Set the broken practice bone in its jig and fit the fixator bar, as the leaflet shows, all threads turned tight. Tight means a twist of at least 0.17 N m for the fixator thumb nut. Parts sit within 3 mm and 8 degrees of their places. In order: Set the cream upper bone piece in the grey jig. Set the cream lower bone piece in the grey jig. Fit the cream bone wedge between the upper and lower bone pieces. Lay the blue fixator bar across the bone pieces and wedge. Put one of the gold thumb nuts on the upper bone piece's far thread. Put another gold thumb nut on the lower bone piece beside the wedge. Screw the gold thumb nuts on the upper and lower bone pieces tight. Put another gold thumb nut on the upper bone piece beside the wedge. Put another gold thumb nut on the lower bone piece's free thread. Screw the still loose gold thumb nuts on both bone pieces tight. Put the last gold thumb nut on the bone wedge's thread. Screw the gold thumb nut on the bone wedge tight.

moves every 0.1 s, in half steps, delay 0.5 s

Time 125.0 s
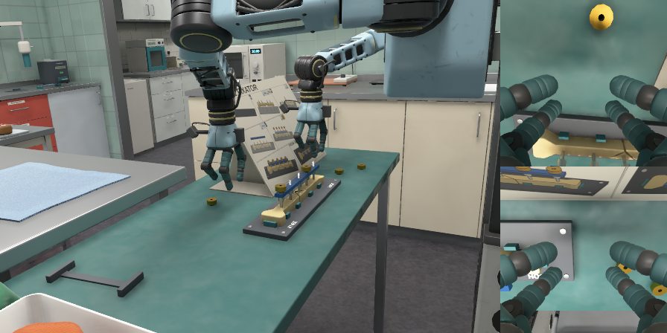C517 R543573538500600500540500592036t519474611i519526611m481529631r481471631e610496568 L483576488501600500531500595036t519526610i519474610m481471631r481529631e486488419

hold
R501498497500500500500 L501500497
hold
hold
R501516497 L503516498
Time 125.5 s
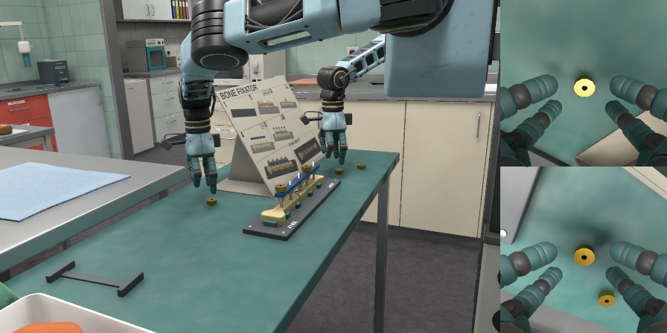C517 R557581544500600500495500600036t519474611i519526611m481529631r481471631e623494566 L469580496501600500474500597036t519526610i519474610m481471631r481529631e490495428

R501532497 L502534499501502502500
R501542497 L501544497
R501540497 L501542497
R501532497 L502532496500502500500
R501522497 L502522496
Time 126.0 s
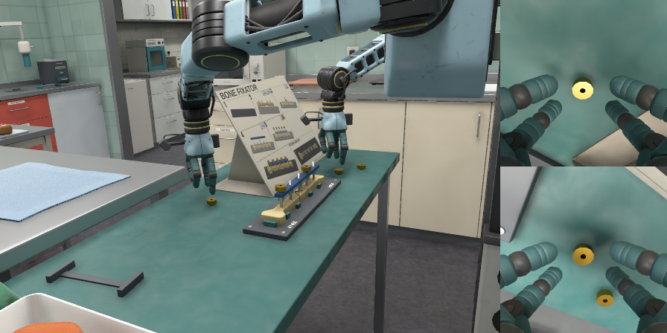C517 R557581544500600500495500600036t519474611i519526611m481529631r481471631e623494566 L469581496500600500474500596036t519526610i519474610m481471631r481529631e491495428

hold
R501504497
hold
R501500497500502500500 L503500498
R501498497
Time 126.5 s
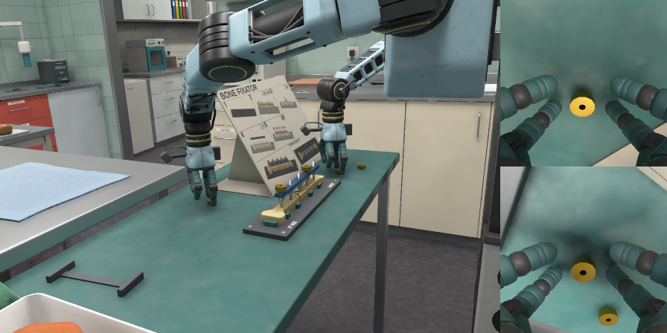C517 R557589544500600500495500600036t519474611i519526611m481529631r481471631e620496566 L469589496500600500475500597036t519526610i519474610m481471631r481529631e493500430

hold
hold
L501498497m500511501r500490501
Lm500512500r500489500
Lm500512500r500488500
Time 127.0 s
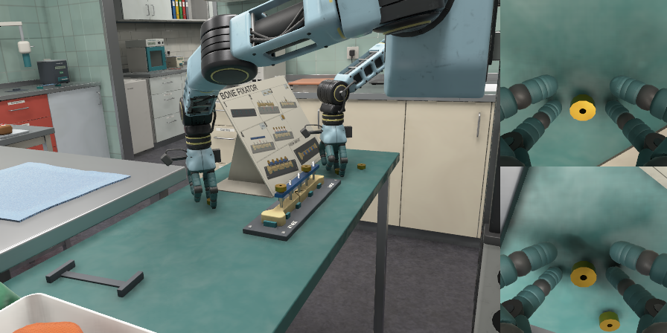C517 R557590544500600500495500600036t519474611i519526611m481529631r481471631e620497566 L469590496500600500475500597036t519526610i519474610m481471631r481529631e493501431

Lm500513498r500487499
Lm500513498r500488499
Lm500514497r500487498
Lr500486496
Lr500486496
hold
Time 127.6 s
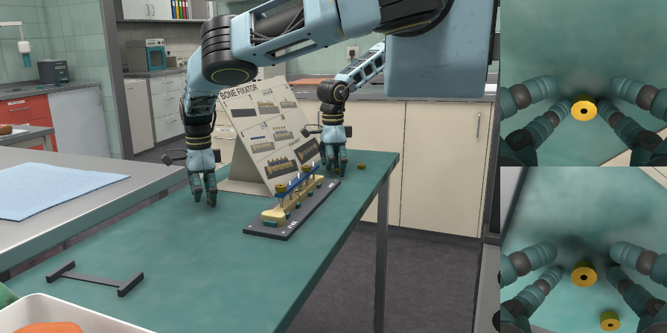C517 R557590544500600500496500600036t519474611i519526611m481529631r481471631e620497566 L469590496500600500475500597036t519526610i519474610m481482632r481519632e493501431

hold
Rm500490501r500510501
Rm500489501r500511501
Rm500488500r500512500
Rm500487498r500513498
Rm500486498r500514498
Rm500486497r500514497
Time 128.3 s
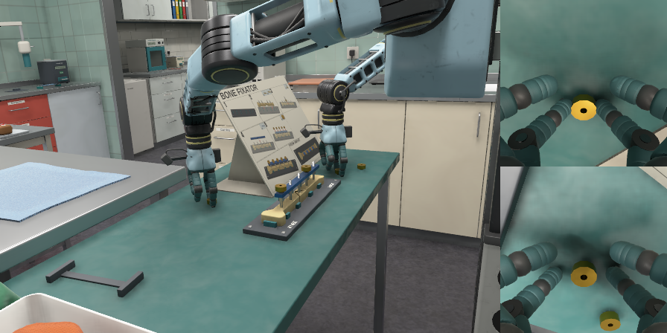C517 R557590544500600500496500600036t519474611i519526611m481529631r481471631e620497566 L469590496500600500475500597036t519526610i519474610m481482633r481518633e493501431

Rr500514496
Rm500486496
hold
hold
R502474499 L501472497
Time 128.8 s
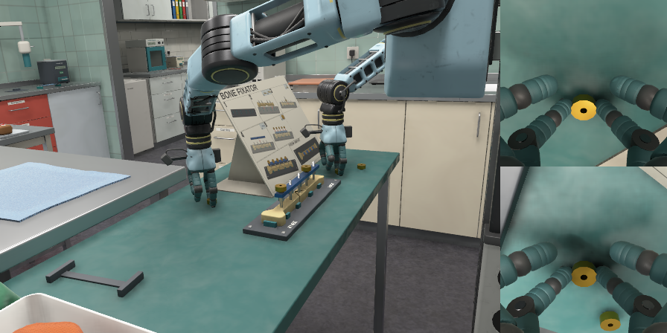C517 R557590544500600500496500600036t519474611i519526611m481518632r481483632e620497566 L469590496500600500475500597036t519526610i519474610m481482633r481518633e493501431

R501444497 L502442496
R501408497501498502500 L502404496501498502500
R499386491501490502500 L512382492500490500500
R492382474500466500500 L535382481500466500500e472418461
R482394452500438500500 L562396470500438500500
R471428432499412498500 L589432460499410498500
R465460420502394499500 L607464452499390498500
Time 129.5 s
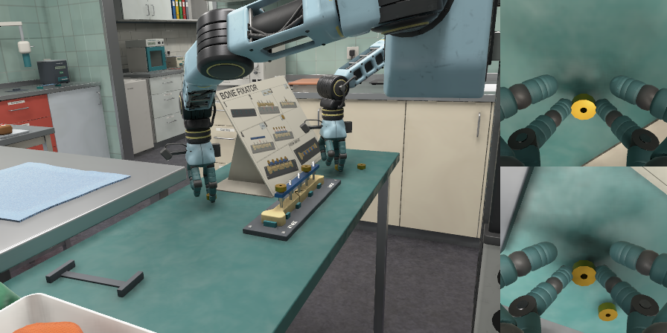C517 R557585544500600500496500600036t519474611i519526611m481517633r481483633e621496566 L469585496500600500475500597036t519526610i519474610m481482633r481518633e492499430

R462484415502384499500e417514512 L617488448501380497500
R463496412500380500500 L621498447501376497500
R464498414500380500500 L623500446501376497500e499466484
R465498412500380500500 L623500446501376497500
R465498415500382500500 L621500447501378497500
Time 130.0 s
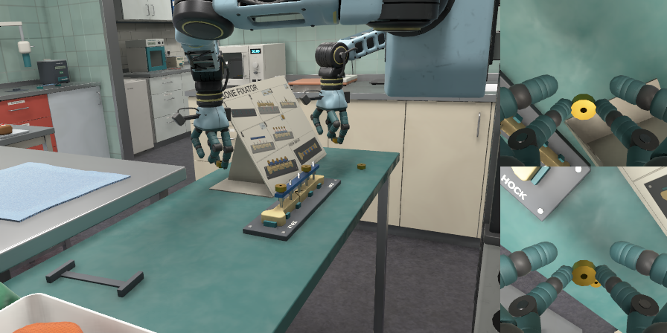C517 R554564537499600500461500592036t519474611i519526611m481517633r481483633e623491567 L479564492499600501442499582036t519526610i519474610m481482633r481518633e486483421

R466498417500388500500 L618500450501382497500
R469500425500398500500e411508483 L606502453499392496500
R474498436500414500500e423500482 L590500461501408497500
R484498458500442500500 L559500473499438498500
R493498478 L533500485499468498500
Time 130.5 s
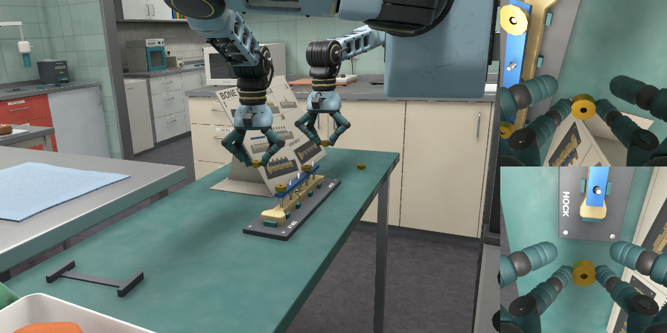C517 R546563519500600500405499530036t519474611i519526611m481517633r481483633e605494568 L504564481498600501400498508036t519526610i519474610m481482633r481518633e485475415

hold
R501500497
hold
hold
hold
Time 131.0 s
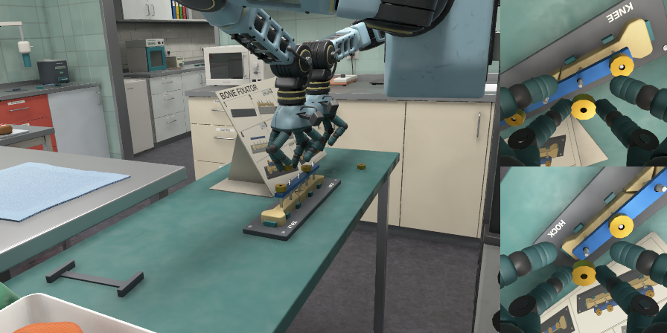C517 R540563506500600500405500468036t519474611i519526611m481517633r481483633e588496565 L522564473499600500416499445036t519526610i519474610m481482633r481518633e486472417

R502508499 L501508497
R500518500 L501518497
R500526500 L502524499
R500524500 L502524499
R502520499 L501518497
R502516499 L502516496502500499500
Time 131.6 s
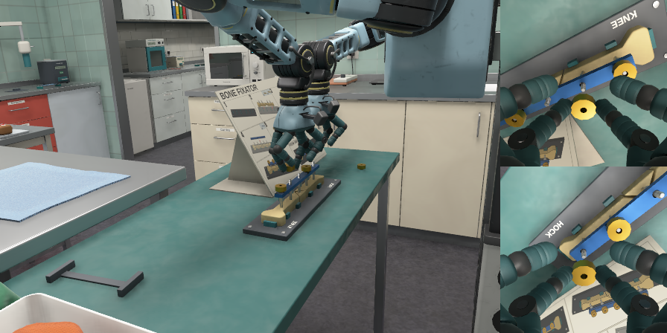C517 R540563506500600500406500467036t519474611i519526611m481517633r481483633e587496564 L523564473499600500417499443036t519526610i519474610m481482633r481518633e486472417

R502514496 L502514496
R501514497 L503514498
R501512497 L502512499
R502510499 L502508499
R502506499 L501506497
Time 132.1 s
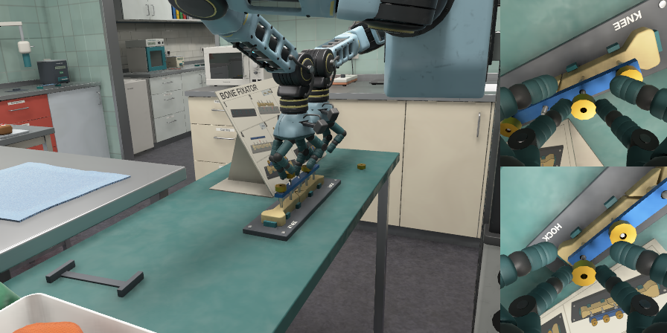C517 R540568506500600500406500467036t519474611i519526611m481517633r481483633e587498564 L523568473500600500417499444036t519526610i519474610m481482633r481518633e486475419

L501502497
hold
hold
hold
R502502499
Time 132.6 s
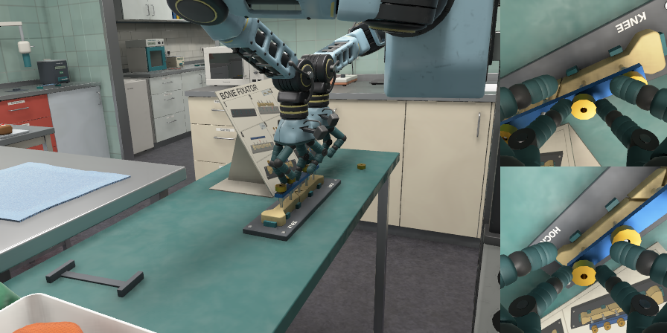C517 R540571506500600500406500467036t519474611i519526611m481517633r481483633e587499564 L523571473500600500418500443036t519526610i519474610m481482633r481518633e486477419

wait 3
R493502497500548500500 L494502494498548501500e502492503
R486502497499596498500 L486502493498596501500e501488497
R480502499499636498500 L480502492498634501500e499486491
R479502502499648498500 L476500497500646500500e499490491
R481502508500652500500 L477500501500650500500e501492497
R483502511500652500500 L477500506500650500500
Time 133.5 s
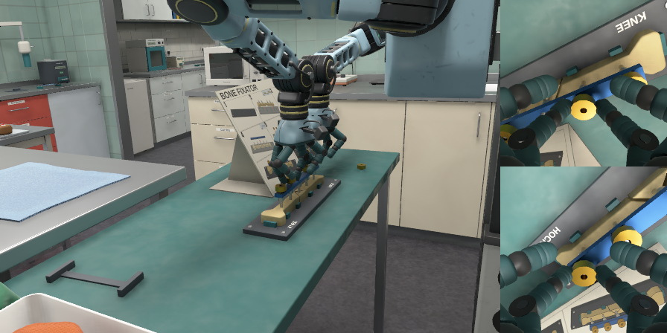C517 R540571506500600500406500467036t519474611i519526611m481517633r481483633e587499564 L523571473500600501417500444036t519526610i519474610m481482633r481518633e486477419

R487502516500652500500 L481500511500650500500
R491502518500652500500 L483500514501650502500
R495502521501652502500 L488500518501652502500
R500502522501652502500 L492500520501652502500
R505502521500652500500 L497500521501652502500e507502517
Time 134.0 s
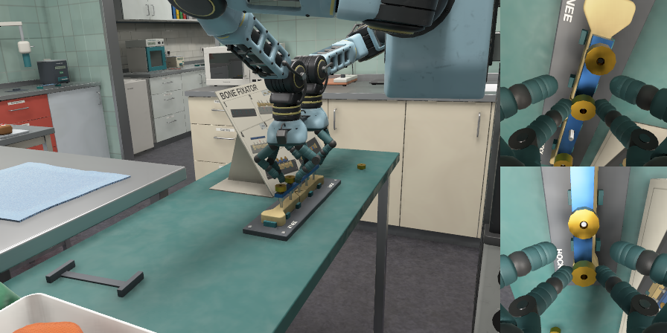C517 R536571507501600500418501557036t519474611i519526611m481517633r481483633e586503562 L519571473500600500406500534036t519526610i519474610m481483633r481517633e486474418

R509502520500652500500 L502500521501650502500e508504523
R514502517500652500500 L509500520501650502500e510504525
R517502515502652499500 L512500518501650502500e508506523
R521502510502652499500 L516500516500652500500e508504519
R523502506502652499500 L518500512500652500500e507506517
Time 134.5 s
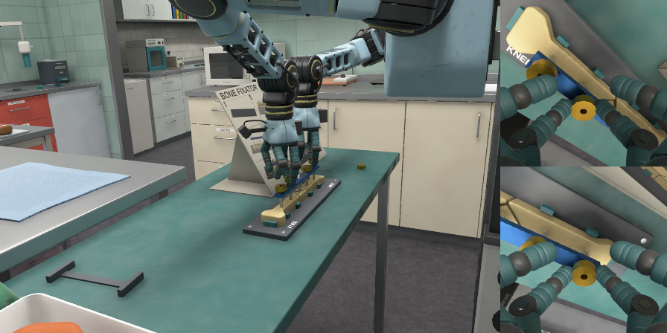C517 R534571511500600500511500599036t519474611i519526611m481517633r481483633e589507562 L516571476501600500486500599036t519526610i519474610m481483633r481517633e486474419

R524502500502652499500 L522500507500652500500e507506517
R524502496502652499500 L523500502503650501500e506502513
R522502490502652499500 L524500496502650499500
R522502486500652500500e517518493 L523500492500650500500
R518502483500652500500 L521500488500650500500
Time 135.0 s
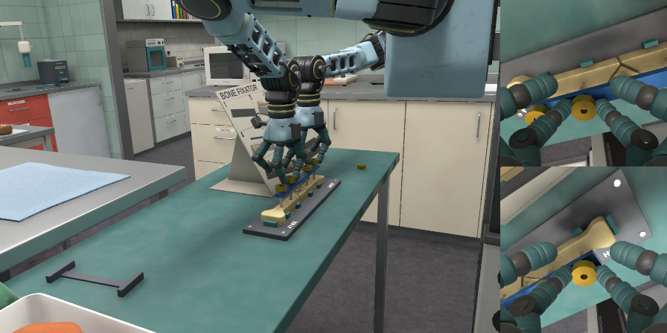C517 R537571514500600499593500537036t519474611i519526611m481517633r481483633e595510563 L518571481500600500580500559036t519526610i519474610m481483633r481518633e488475423

R514502478500652500500 L518500483500652500500
R510502476499652498500 L515500480500652500500
R505500475501648497500 L510500476500650500500
R502502477499628498500 L507500474500650500500
R499502481501600497500 L502500474500642500500e498488489
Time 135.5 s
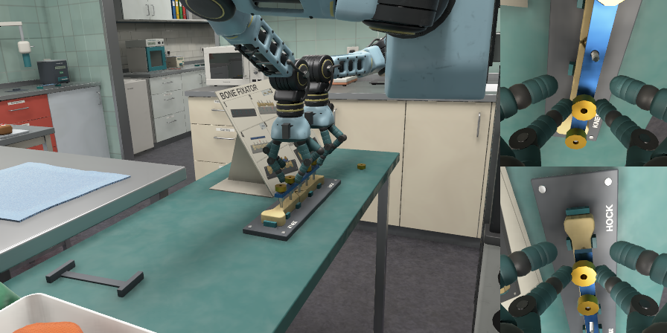C517 R541571514500600500576500436036t519474611i519526611m481517633r481483633e600513562 L522571482500600500590500457036t519526610i519474610m481483633r481518633e489475426

R499502488500560500500 L499500481500604500500
R500502493500530500500
L499500496500520500500
hold
hold
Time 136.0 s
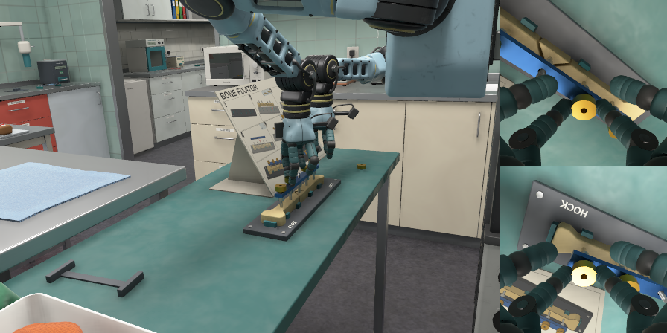C517 R543571510500600499486499401036t519474611i519526611m481517633r481483633e601519559 L525571477500600500505500400036t519526610i519474610m481483633r481518633e489474425

hold
Lm500489500r500510500
Lr500512500
Lm500489499r500512499
Lm500493499r500506499
Lm500499499r500499499
Lm500502499r500497499
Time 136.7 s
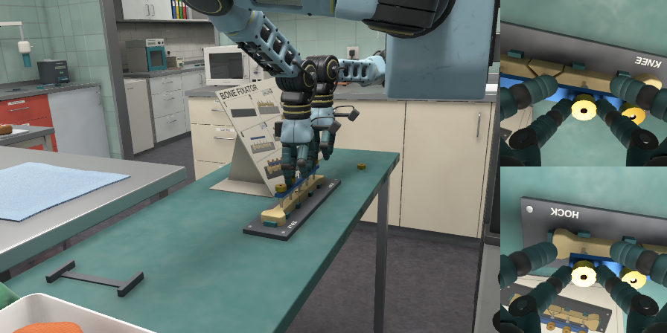C517 R543571509500600500467499406036t519474611i519526611m481517633r481483633e601521558 L525571476500600500470500404036t519526610i519474610m481483633r481518633e489473424

Lr500497499
hold
hold
Rm500512500r500489500
hold
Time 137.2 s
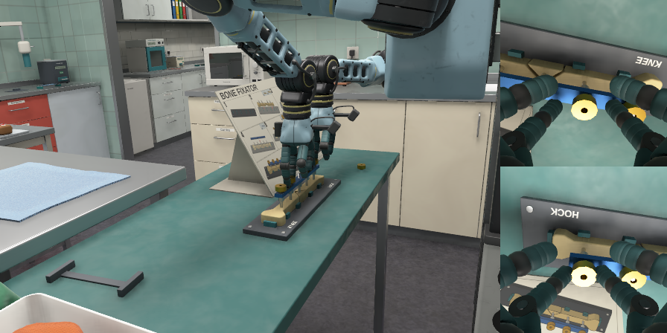C517 R543571509500600499467499406036t519474611i519526611m481517633r481483633e601521558 L525572476500600500470500404036t519526610i519474610m481472632r481528632e489473424

Rm500511499r500489499
hold
Rm500500499r500499499
Rm500498499r500502499
hold
Rm500498499
hold
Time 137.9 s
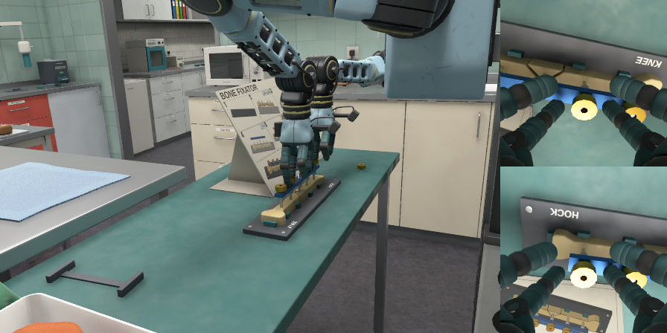C517 R543572509500600499467499406036t519474611i519526611m481528633r481473632e601521558 L525572476500600500471500404036t519526610i519474610m481474632r481526631e489473424

hold
R502496503500468500500 L503498505500452500500
R501496509500432500500e499476513 L503496512500404500500
R501496516500394500500e498464518 L501496519500366500500
R499498520500370500500 L496498519500354500500
R496498519502358499500 L491498518500352500500
R491498518502352499500 L487500516500350500500
R486498514501350502500 L482500512500350500500e499502498
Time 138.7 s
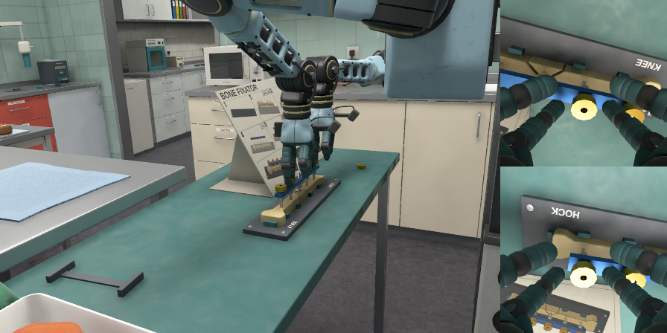C517 R543572509500600499475499403036t519474611i519526611m481526631r481474631e601521558 L525571476500600500482500402036t519526610i519474610m481474632r481526631e489473424

R482498512501350502500 L480500509501350502500
R481498508500350500500 L478498503501350502500
R479498505500350500500 L477498498501350502500
R477498498500350500500 L477500494500350500500
R478498493500350500500 L479500490500350500500
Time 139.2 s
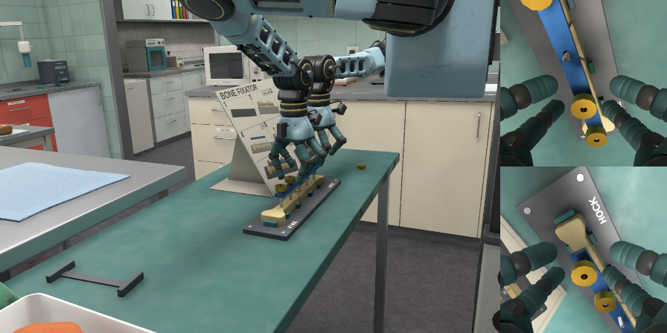C517 R542571513501600500563500422036t519474611i519526611m481525631r481474631e601514561 L523571481500600499576499435036t519526610i519474610m481474632r481526631e489475426

R479498487498350501500 L482500483500350500500e493492483
R482498483498350501500 L484500480501350502500
R485500481498350501500 L489500476501350502500
R490500478501350502500e467482498 L494498477500350500500
R495500475501350502500 L499498474500350500500
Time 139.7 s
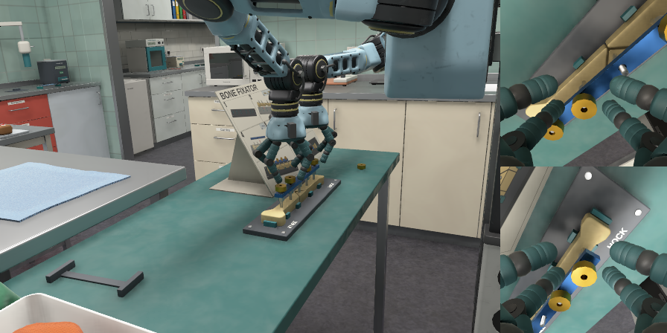C517 R537571515501600500598499519036t519474611i519526611m481525631r481474631e597511563 L519571481500600499593500536036t519526610i519474610m481474632r481526631e488475425

R499498474500350500500 L502498474500350500500
R505498475500350500500 L508500476498350501500
R509498477500350500500 L512500478500350500500e498500494
R514498478498350501500 L518500481500350500500e500500500
R517498482500350500500 L522500486500350500500
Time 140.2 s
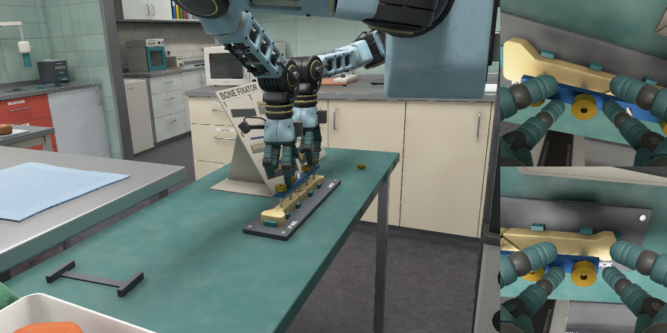C517 R534571512500600500530500595036t519474611i519526611m481525631r481474631e591508562 L516571478500600500513500599036t519526610i519474610m481474632r481526631e487474421

R522500486500350500500 L524500489499350498500
R522500490500350500500 L524500493499350498500e502508506
R525502495499350498500 L525502498500350500500
R523502499499358498500 L526502502500358500500
R517502500500398500500 L519502504500398500500
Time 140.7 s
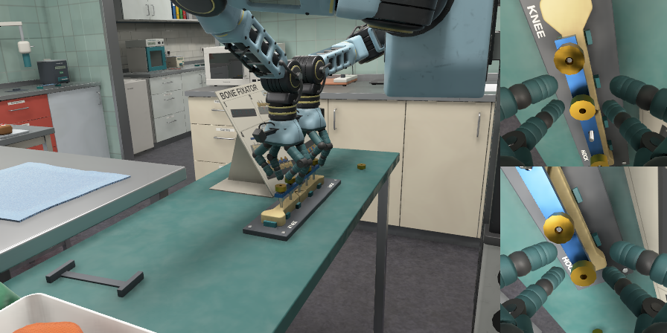C517 R535571507500600500430500571036t519474611i519526611m481525631r481474631e586504562 L517571473500600500419500558036t519526610i519474610m481474632r481526631e486473418

R510500501 L510502501500444500500
L503500501
R502498499502496499500
hold
hold
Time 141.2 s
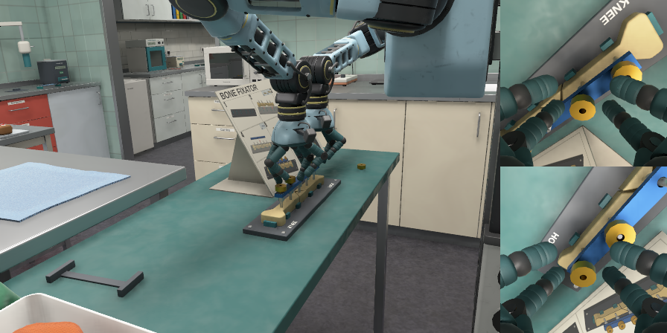C517 R540572506500600500403500474036t519474611i519526611m481525631r481474631e587500563 L522572473500600500409500458036t519526610i519474610m481474632r481526631e486475419

hold
Lm500511501r500489501
Lm500519494r500481494
Lm500519494r500481494
Lm500518493r500482493
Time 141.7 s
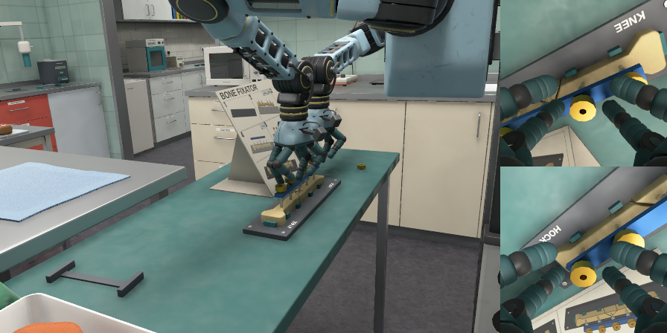C517 R540572506500600500408500460036t519474611i519526611m481525631r481474631e587500564 L523572473500600500417500445036t519526610i519474610m481474632r481526631e486476420

Lm500518493r500482493
hold
hold
hold
hold
Rm500490501r500510501
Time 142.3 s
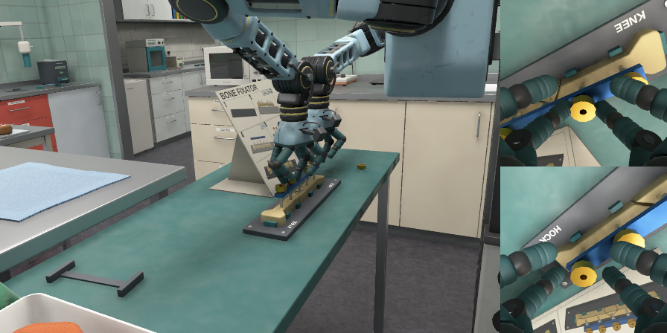C517 R540572506500600500408500460036t519474611i519526611m481525631r481474631e587500564 L523572473500600500416500445036t519526610i519474610m481482631r481517631e486476420

Rm500481494r500519494
Rm500481494r500519494
Rm500482493r500518493
Rm500482493r500518493
hold
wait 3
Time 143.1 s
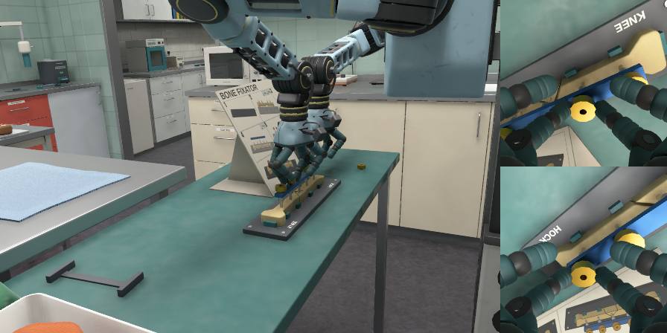C517 R540572506500600500408500460036t519474611i519526611m481517630r481483630e587500564 L523572473500600500416500445036t519526610i519474610m481482631r481517631e486476420

R494498494500548500500 L494498494500546500500
R487500494500596500500 L487498492500594500500e498490489
R481500496500634500500 L480498492500634500500e499486491
R478498500500646500500 L478498496500646500500e499486491
R479498505500648500500 L477498501500650500500e499490496
R481500511501650502500 L478498507500650500500e500494500
R483498514501650502500 L481498511500650500500e500494500
R488500518501650502500 L486498514503650501500e503502508
R492498520501650502500 L490498517503652501500e503502508
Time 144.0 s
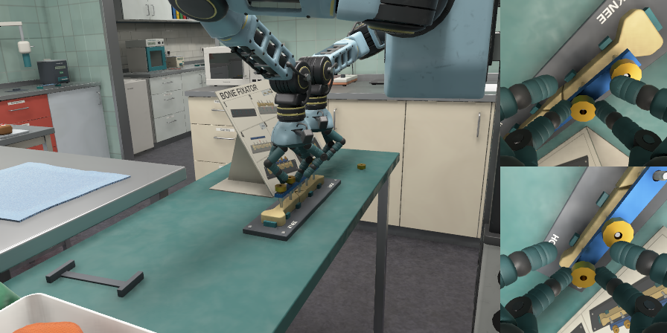C517 R538572506500600500400500500036t519474611i519526611m481517630r481483630e586502563 L521572473500600500402500482036t519526610i519474610m481483631r481517631e486475419

R497498521500650500500 L493498519503650501500e504506514
R502500521500650500500 L499498520500650500500e506504516
R509500520500650500500 L502498521500650500500e506504516
R512498518502650499500 L509498520500652500500
R516498516502650499500 L512498518502650499500
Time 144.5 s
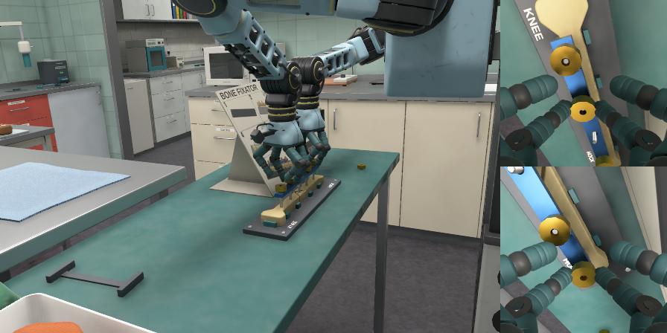C517 R534572508500600500452500588036t519474611i519526611m481517630r481483630e587506562 L517572474500600499437501578036t519526610i519474610m481483631r481517631e486474419

R519498511502650499500 L517498515502650499500
R523498509502650499500e527508501 L519498511502650499500
R526498502502650499500e524508500 L523498506502650499500
R525498498502650499500 L523498502502650499500
R524500493500650500500 L524498496500650500500
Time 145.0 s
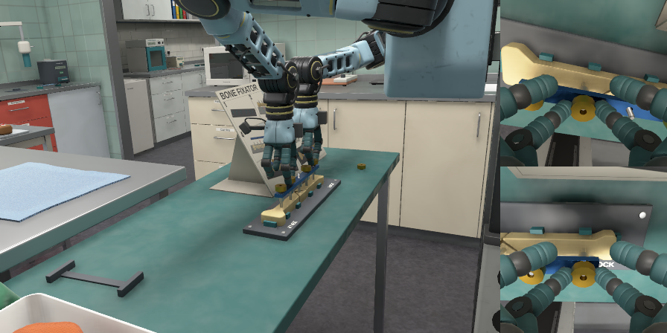C517 R534572513500600499555501584036t519474611i519526611m481517630r481483630e592509562 L516572479500600499539501592036t519526610i519474610m481483631r481517631e488474422

R522500490500650500500 L523498492501650502500e506494508
R520500484500650500500 L523498487500650500500e504492507
R517498482502650499500 L519498482500650500500e501494502
R512498478502650499500 L515498480500650500500e498496497
R508498476500648500500 L510498476500650500500e497494492
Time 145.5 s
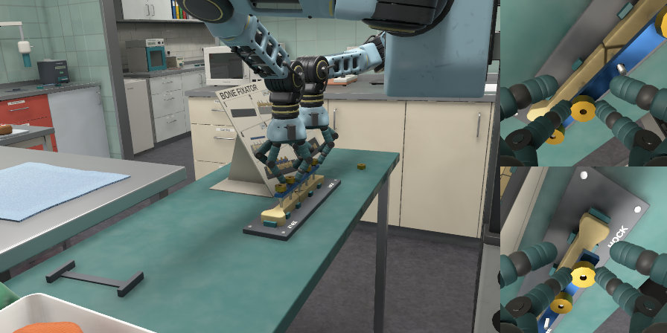C517 R539572515500600500600500492036t519474611i519526611m481517630r481483630e598511562 L520572482500600500600500509036t519526610i519474610m481483631r481517631e489476425

R505500475500636500500 L507498474500650500500e498490489
R503500479500616500500 L502498474500642500500e497490488
R500498486500576500500 L499498481500602500500
L499498488500556500500
hold
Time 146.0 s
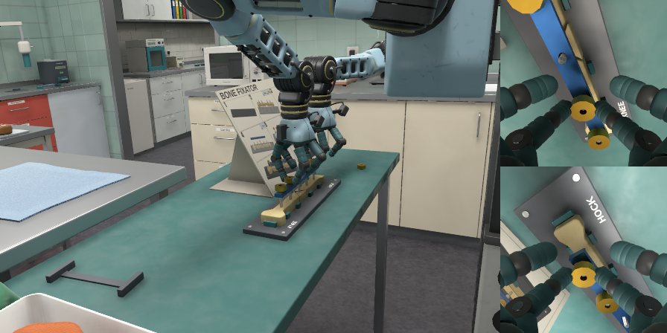C517 R542572512500600500540500408036t519474611i519526611m481517630r481483630e601516560 L524572480500600500555500417036t519526610i519474610m481483631r481517631e489475426

hold
hold
R502500499500500500500
Lm500489500r500511500
Lr500510499
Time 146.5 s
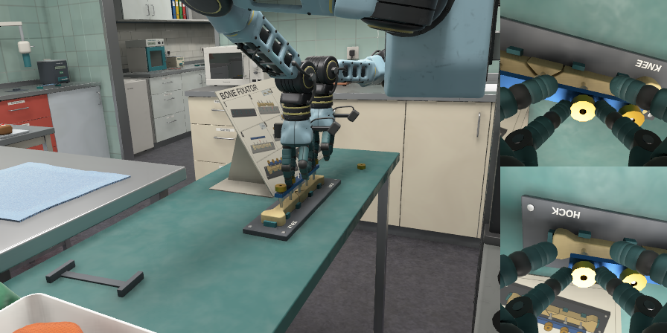C517 R543572509500600500468500405036t519474611i519526611m481517630r481483630e601521558 L525572476500600500473501404036t519526610i519474610m481482631r481517631e489473424

Lm500489499
Lr500508500
L502500499m500499500r500502501
Lm500502501r500500501
Lm500503501r500498501
hold
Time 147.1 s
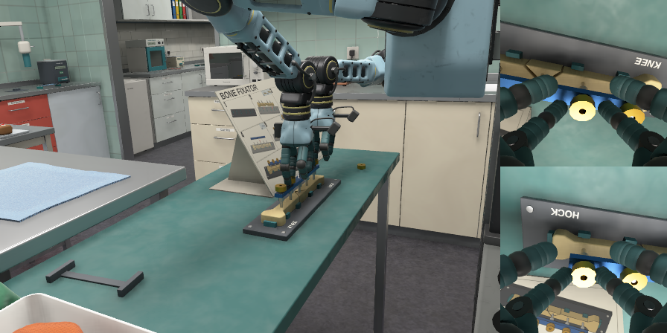C517 R543572509500600500467500406036t519474611i519526611m481517630r481483630e601521558 L525572476500600500471500404036t519526610i519474610m481475631r481523630e489473424

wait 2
Rm500511500r500489500
Rm500510499r500490499
hold
R501498497m500508500r500492500
Rm500502501r500498501
Rm500500501r500500501
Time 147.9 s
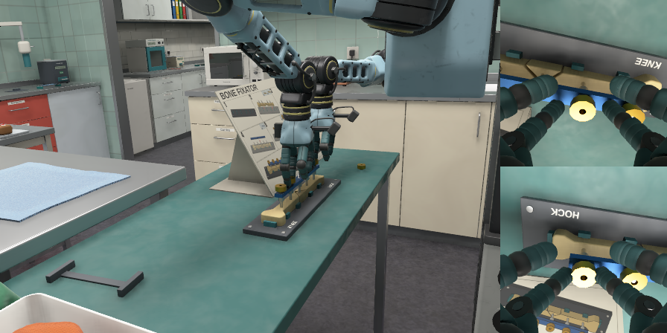C517 R543572509500600500467500405036t519474611i519526611m481517630r481483630e601521558 L525572476500600500471500404036t519526610i519474610m481474631r481526631e489473424

Rm500498501r500502501
hold
hold
R503498505500454500500m500499500 L502498506500454500500
R503496512500408500500 L502496513500406500500
R501496519500370500500 L501496519500368500500
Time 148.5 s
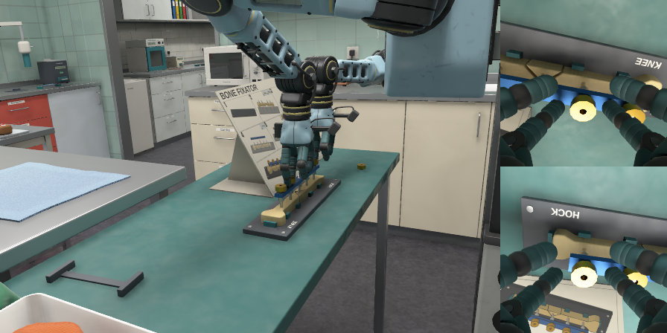C517 R543572509500600500467500406036t519474611i519526611m481527631r481473630e601521558 L525572476500600500471500404036t519526610i519474610m481474631r481526631e489473424

R497496521500356500500 L497496521500354500500e504504509
R493498519500352500500 L492498520500350500500
R488498518500350500500 L488498518500350500500
R485498513500350500500 L482498512500350500500
R481498511500350500500 L480500509500350500500
R479498505501350502500e478476507 L478500503501350502500e497500495
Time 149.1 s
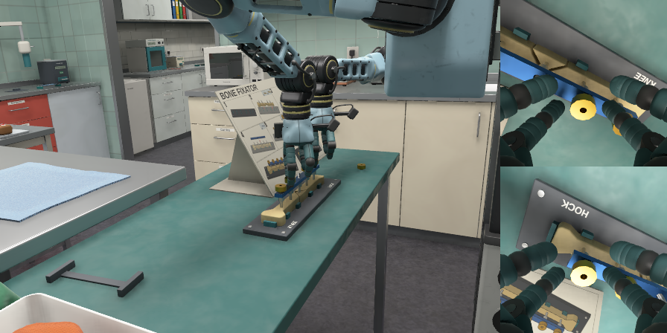C517 R543572511500600500506500400036t519474611i519526611m481526631r481474631e601518559 L525572478500600500511500401036t519526610i519474610m481474631r481526631e489474425

R477498501501350502500e473476506 L477500498501350502500e498496494
R478498496501350502500 L477498494501350502500
R479498490500350500500 L479498490500350500500
R481498486500350500500 L483498485500350500500
R483498482500350500500 L484500480500350500500
